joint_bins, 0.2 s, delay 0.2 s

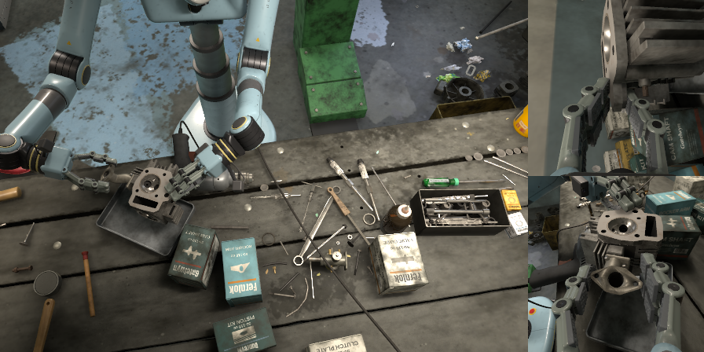R joints 47 20 63 86 -96 107, 621 -200 179, 14 93 -34, 99 -15 0, 55. L joints 37 -13 78 48 -63 -145, 678 -39 171, 55 -80 -25, -15 20 -97, 15. Torso joints 396. Camera 1063 175 1019, -45 0 -90, 5 100 -2

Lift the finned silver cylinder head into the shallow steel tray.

129 127 113 126 132 114 113 132 129 107 138 138 112 1 128
